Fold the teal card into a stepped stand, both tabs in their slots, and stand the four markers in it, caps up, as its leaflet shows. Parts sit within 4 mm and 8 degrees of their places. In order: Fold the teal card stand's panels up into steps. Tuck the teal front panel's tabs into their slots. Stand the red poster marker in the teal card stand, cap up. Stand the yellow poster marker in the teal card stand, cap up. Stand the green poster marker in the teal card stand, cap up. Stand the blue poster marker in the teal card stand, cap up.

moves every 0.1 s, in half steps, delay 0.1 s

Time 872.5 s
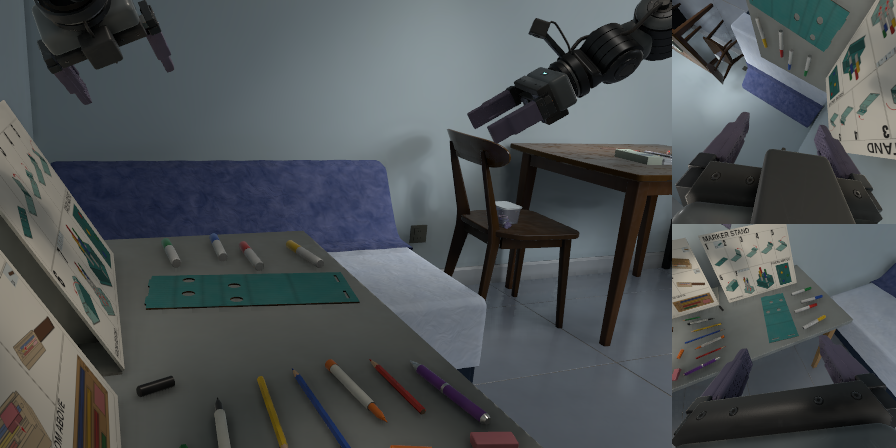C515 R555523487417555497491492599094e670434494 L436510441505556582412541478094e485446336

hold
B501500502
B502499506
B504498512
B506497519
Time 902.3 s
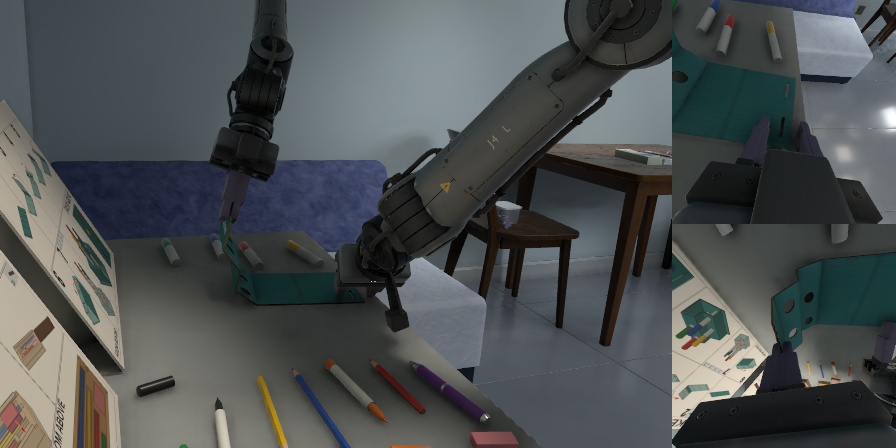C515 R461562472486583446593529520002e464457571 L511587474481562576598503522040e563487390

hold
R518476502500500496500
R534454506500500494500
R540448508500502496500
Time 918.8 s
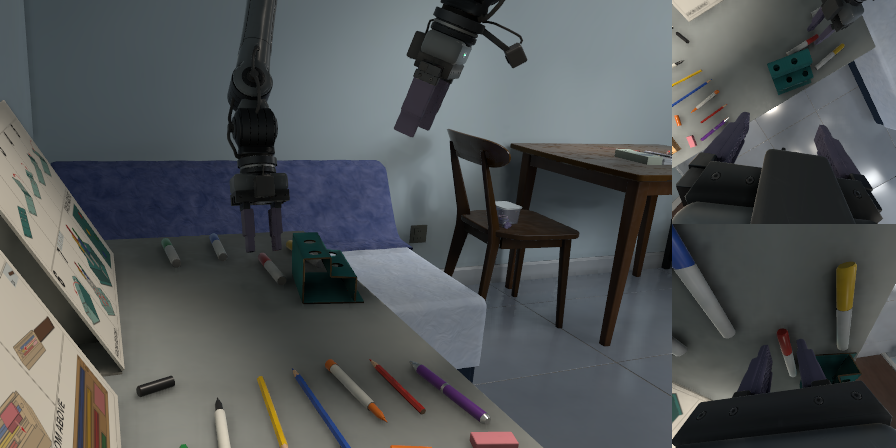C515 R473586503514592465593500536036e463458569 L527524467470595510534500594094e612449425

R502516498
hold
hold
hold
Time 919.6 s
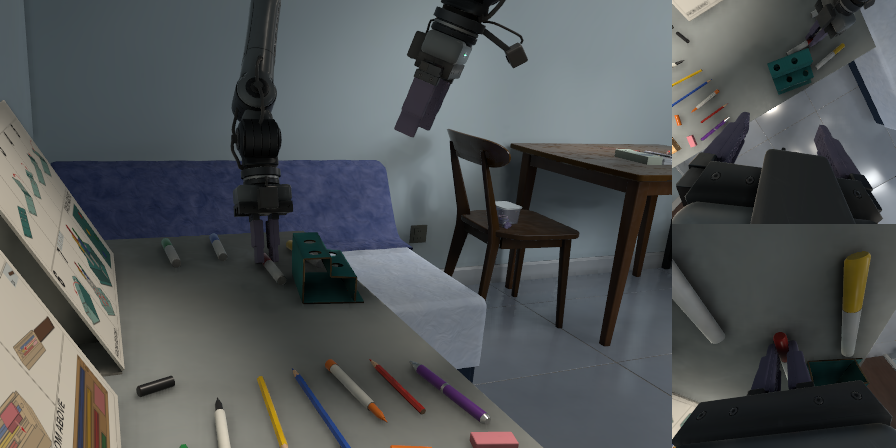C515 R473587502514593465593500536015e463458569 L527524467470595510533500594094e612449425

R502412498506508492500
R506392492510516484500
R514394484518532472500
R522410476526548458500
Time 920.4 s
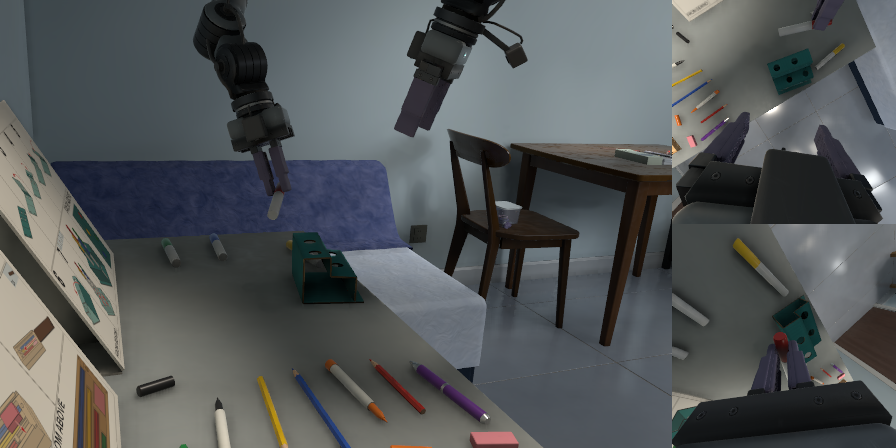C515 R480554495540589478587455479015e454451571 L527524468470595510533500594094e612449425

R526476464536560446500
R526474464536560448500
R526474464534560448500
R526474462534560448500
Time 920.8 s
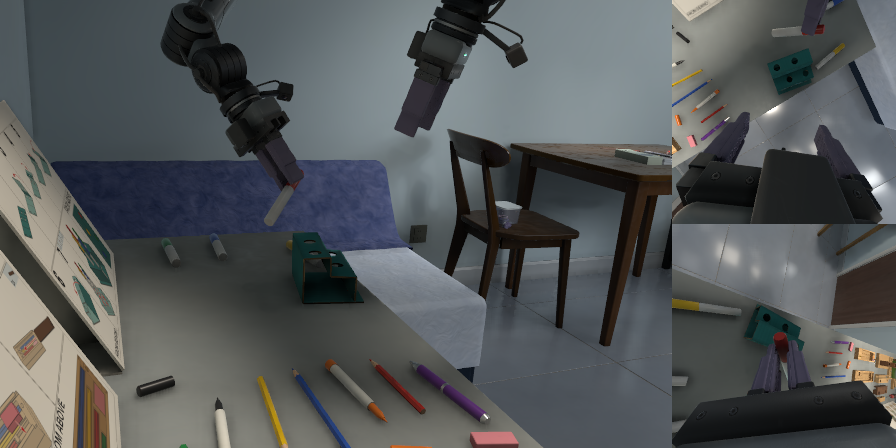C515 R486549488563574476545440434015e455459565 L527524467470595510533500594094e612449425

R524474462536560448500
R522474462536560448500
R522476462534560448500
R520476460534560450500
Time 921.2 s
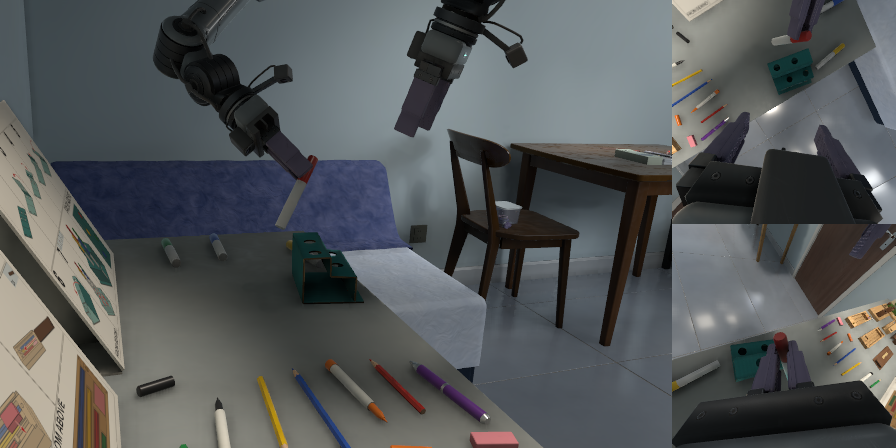C515 R491543479575554461486455412015e460464563 L527524468470595510533500594094e612449425

R518476460534562450500
R516480462532558452500
R512502472524544464500e536504504
R506520480516528476500e524510494
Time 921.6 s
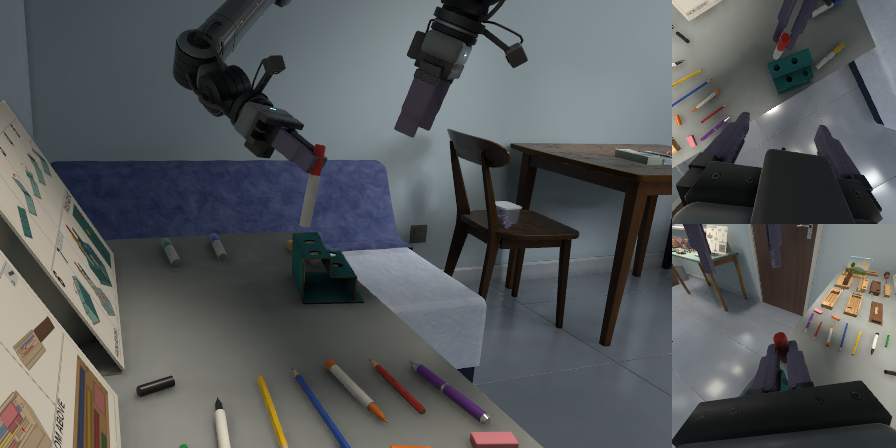C515 R495539471570539440438491422015e470465565 L527524468470595510533500594094e612449425

R500518490508514488500
R500510498
hold
R500500500
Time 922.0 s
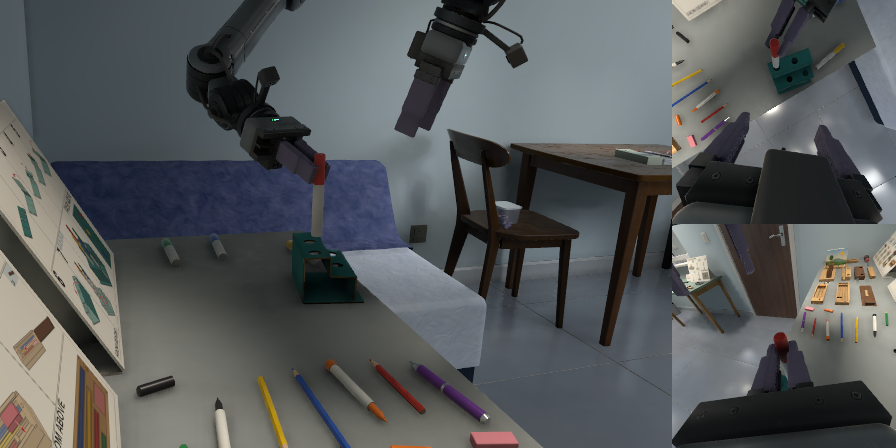C515 R495542469567537436431500428015e471466564 L527524468470595510533500594094e612449425

hold
hold
R500502500500500500507
R500506500
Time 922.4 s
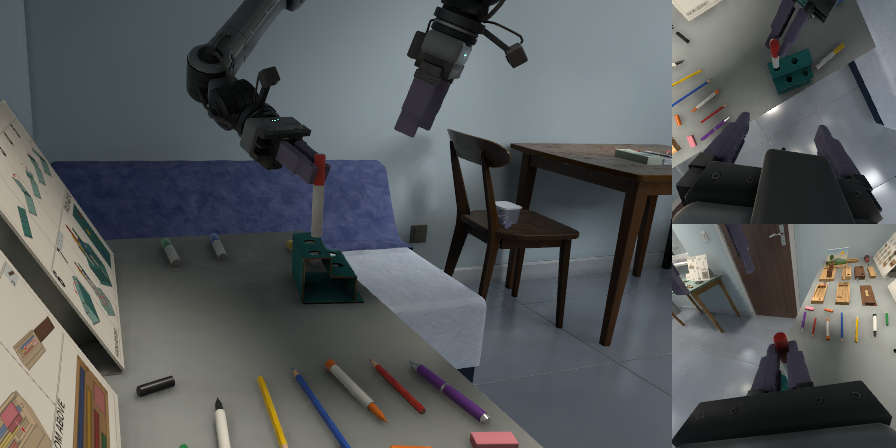C515 R495542469567537436431500428015e471466564 L527524468470595510533500594094e612449425

R500508500500500502500
R500510502
R502512502502500502500
R502512500502500502507
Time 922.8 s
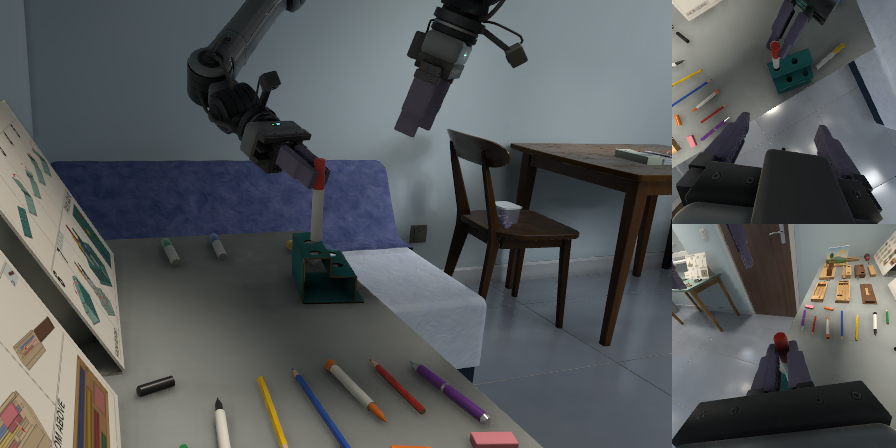C515 R495544469567538436431500428015e471467563 L527524468470595510533500594094e612449425

R500512500
R500512500
R500512500
R500510500
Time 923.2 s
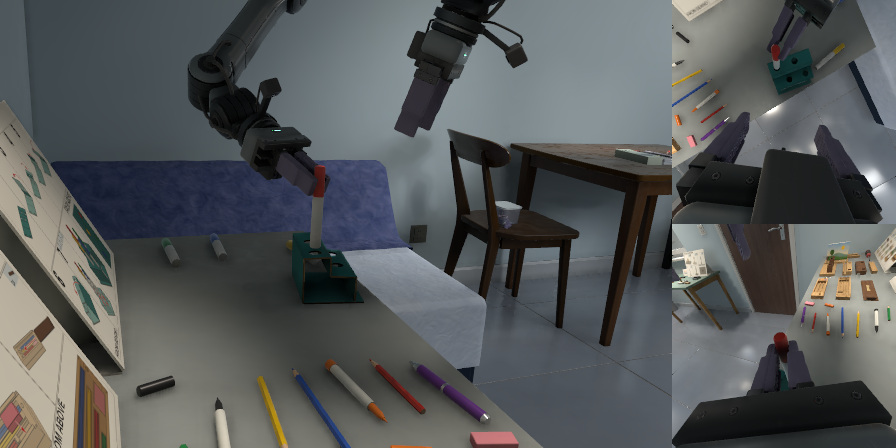C515 R495547469567539436431500428015e471468562 L527524468470595510533500594094e612449425

R500510500
R500512500
R500512500
R500512500
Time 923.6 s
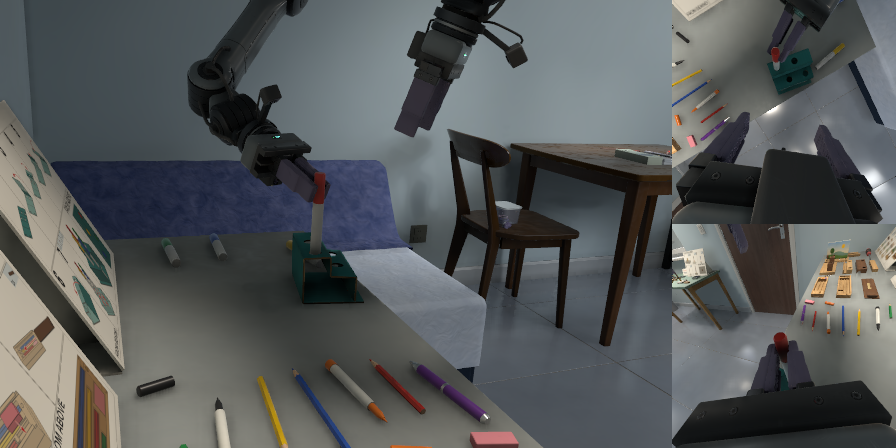C515 R495550469567539436431500428015e471469560 L527524468470595510533500594094e612449425

R500510500
hold
hold
R500504502
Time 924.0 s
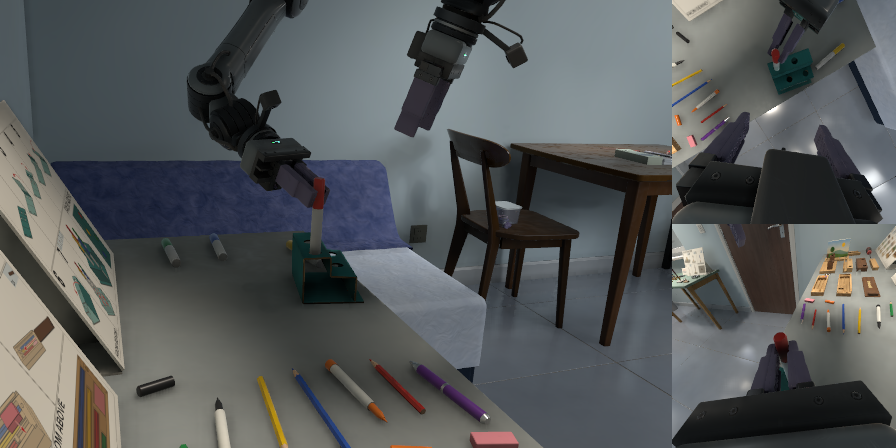C515 R495551469567539436431500428015e471470560 L527524468470595510533500594094e612449425

R500520502
R502536500
R502550498
R500556500
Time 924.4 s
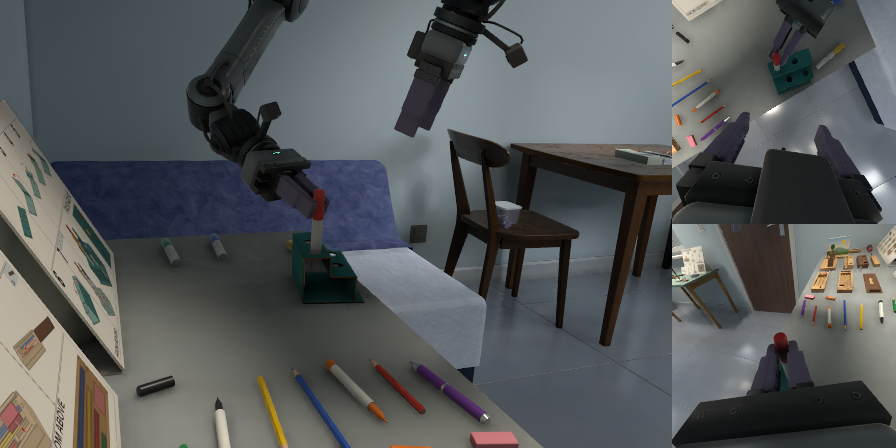C515 R496558469567538436431500428015e471473555 L527524468470595510533500594094e612449425

R500550500
R500536500500500502517
R500518502
R500506502
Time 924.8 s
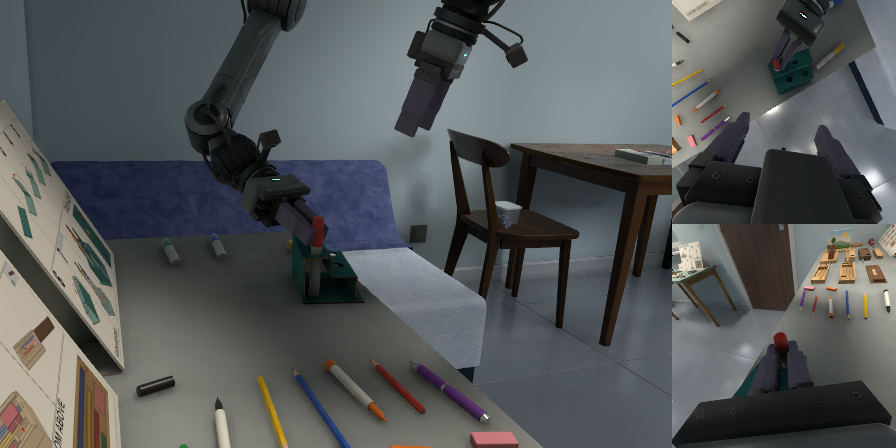C515 R496566469566538436431499428016e470477549 L527524467470595510533500594094e612449425

hold
hold
hold
hold
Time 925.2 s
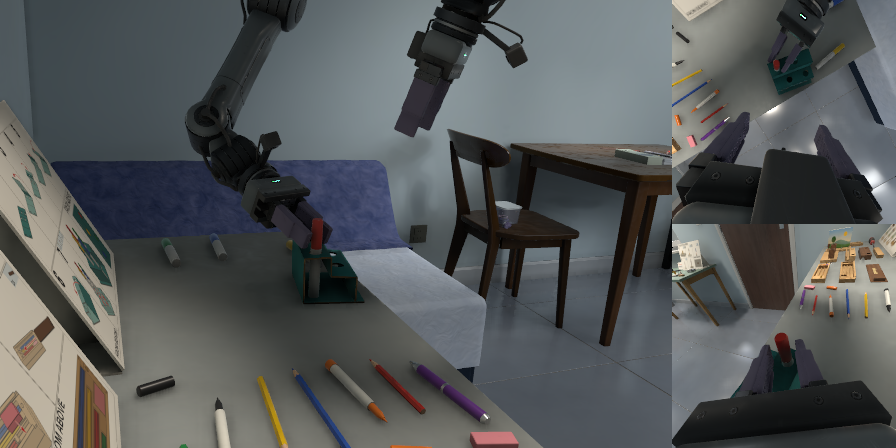C515 R496566469566539436431499428032e470477549 L527524468470595510533500594094e612449425

hold
R498498502
R482490518
R466480538498496502504
R459478560488478516500
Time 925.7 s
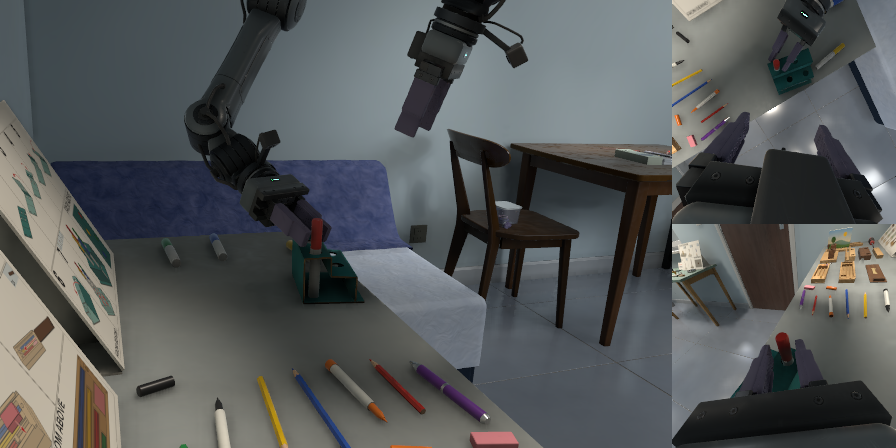C515 R493565472566539436431499428032e468475552 L527524467470595510533500594094e612449425

R463482572474460532500
R479494570466446542500
R495504564462438546500
R501508558460436548500
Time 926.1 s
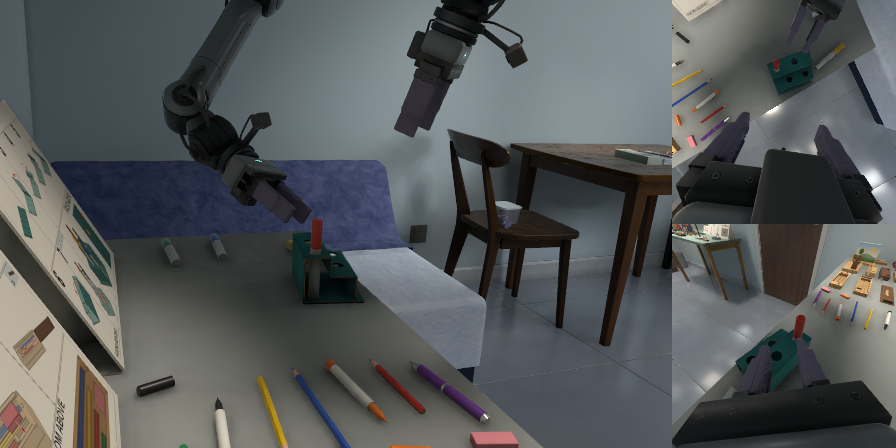C515 R487562487574546451462468413036e457468556 L527524468470595510533500594094e612449425

R501510558460436550500
R499510558462436550500
R498510556462436550500
R496510554460436550500
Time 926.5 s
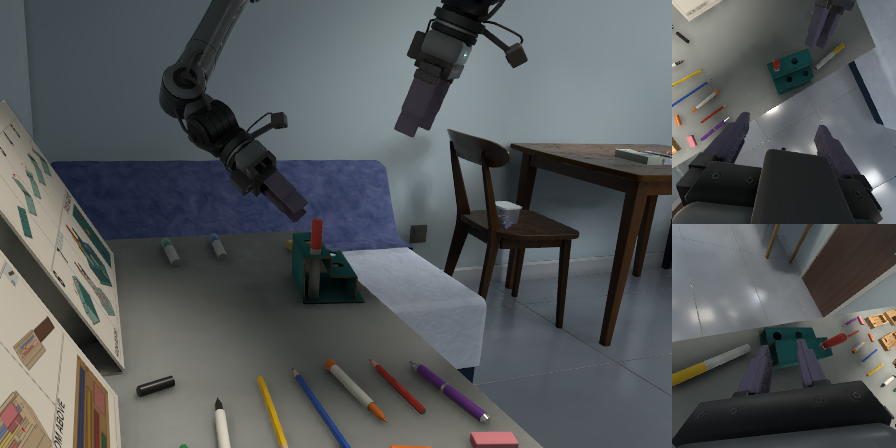C515 R487564500572563471522440423036e453461562 L527524468470595510533500594094e612449425

R496510554460436550500
R496510554462438550500
R496510552462438548500
R494508550460436550500
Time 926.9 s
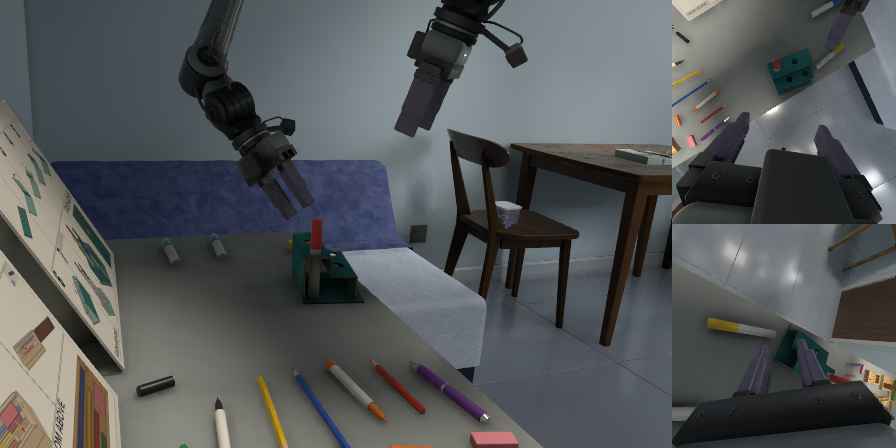C515 R487567512556581481574442466036e452450571 L527524468470595510534500594094e612449425

R492508548460436550500
R494508550460436550500
R494514546460438550500
R498538536464444544500
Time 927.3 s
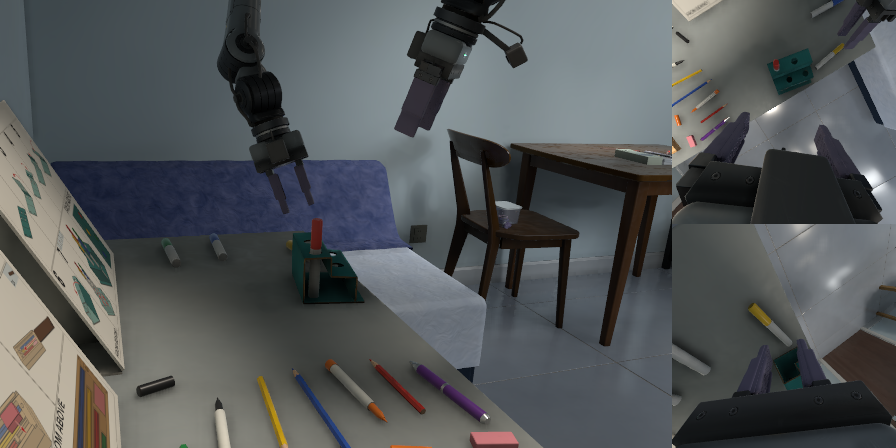C515 R485569522532592477594472522036e454439578 L527524468470595510534500594094e612449425

R500562524472454536500
R504564506482474522500
R504548498492490510500
R500526498
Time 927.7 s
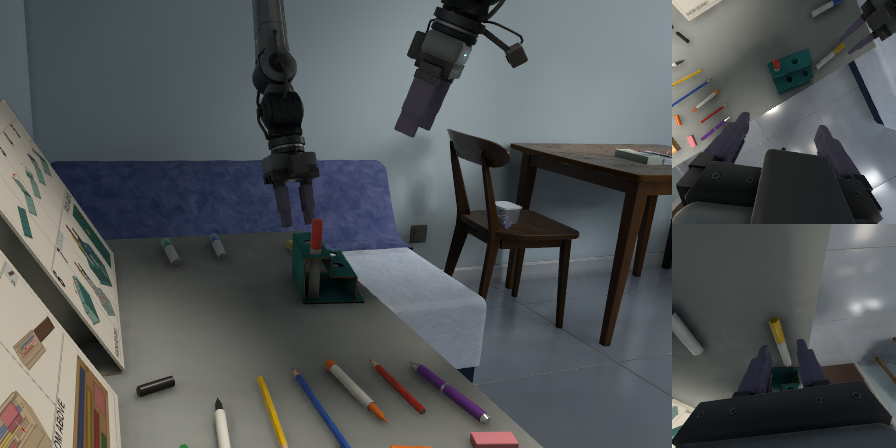C515 R486580526520592467587499550036e460447576 L527524467470595510533500594094e612449425

hold
hold
hold
R496512496
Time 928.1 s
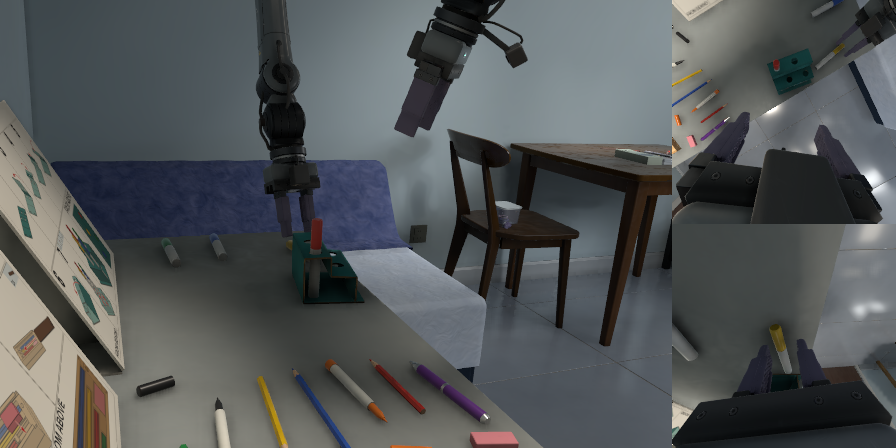C515 R485582526519593467586500551036e460448576 L527524468470595510533500594094e612449425

R494524494
R494528494
R496524498500500500464
R498514500
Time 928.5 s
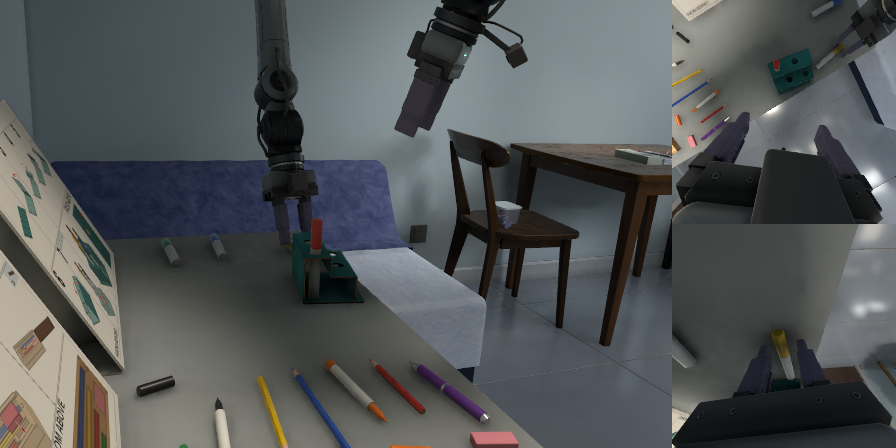C515 R485587525519593467586500550036e462452573 L527524467470595510533500594094e612449425

hold
hold
hold
hold
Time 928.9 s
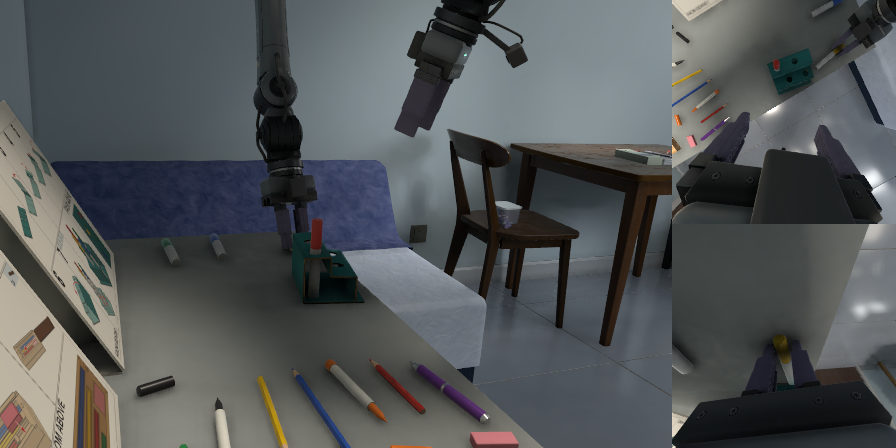C515 R484588525519593467586500550015e462453573 L527524468470595510533500594094e612449425

R500496502e490496500
R500472502
R498440498502502498500
R502410496506508492500
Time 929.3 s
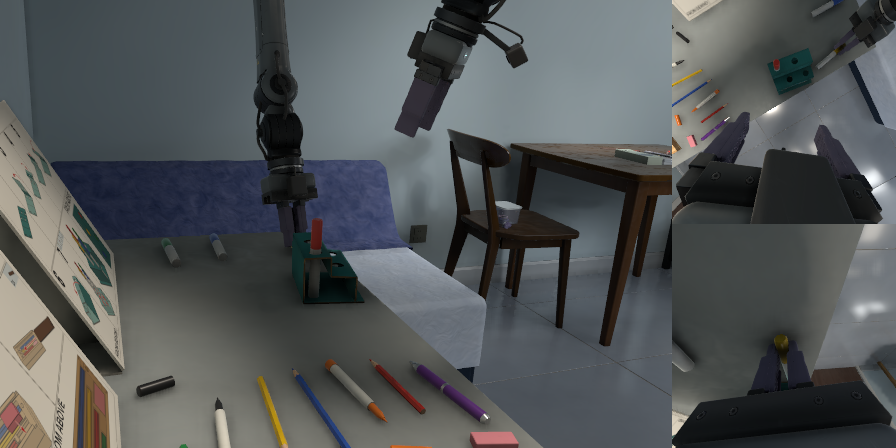C515 R484584525519593468586500550015e458448576 L527524467470595510533500594094e612449425

R508390488510518486500
R514394476522534472500
R520410464532550458500
R524438456536558452500
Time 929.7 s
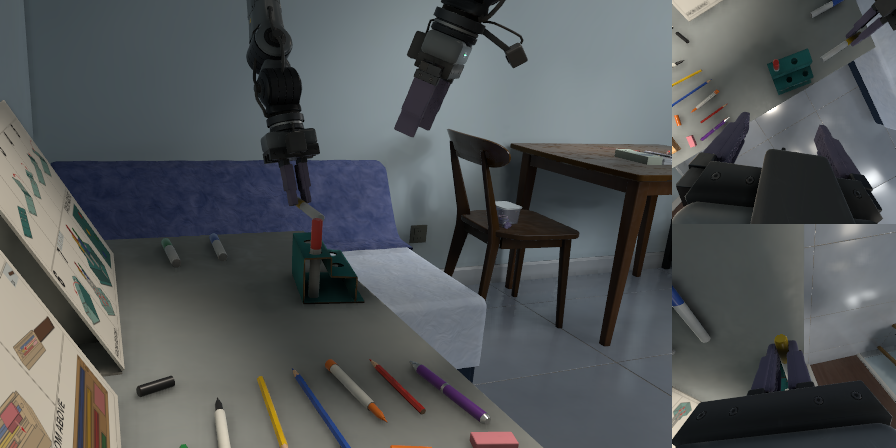C515 R487562522528593475593480531015e451434579 L527524468470595510533500594094e612449425

R526460458538562450500
R526472456540562450500
R524476452540562450500
R524478450540562450500
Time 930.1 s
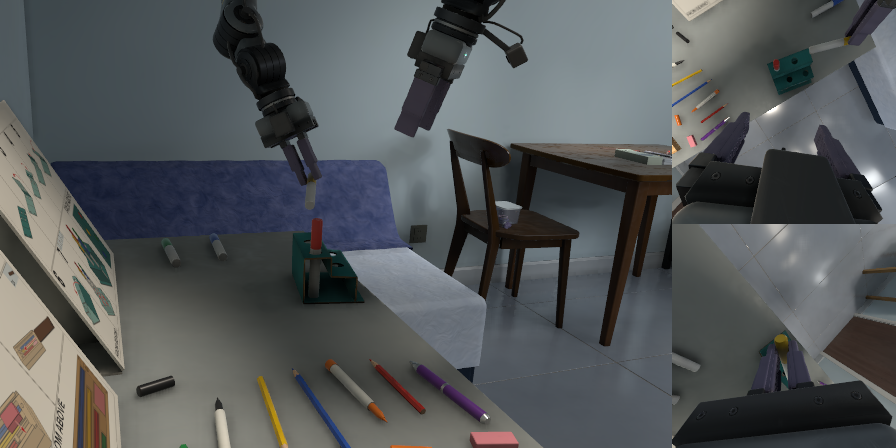C515 R492553512551584482581446478015e450441576 L527524468470595510533500594094e612449425

R524476450540562450500
R522474450540562450500
R522474450540562450500
R520476448538562450500
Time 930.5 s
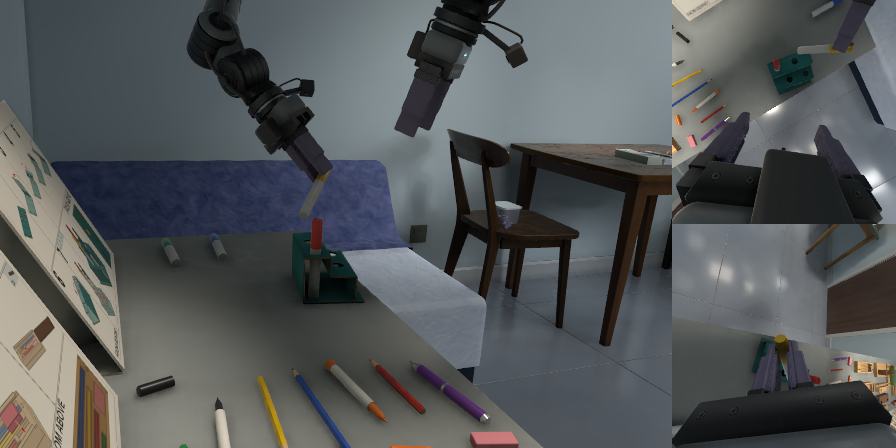C515 R497547501570567475536437431015e451450571 L527524468470595510533500594094e612449425

R520476448538562450500
R518476448538562450500
R518476446538562452500
R516476446538562452500
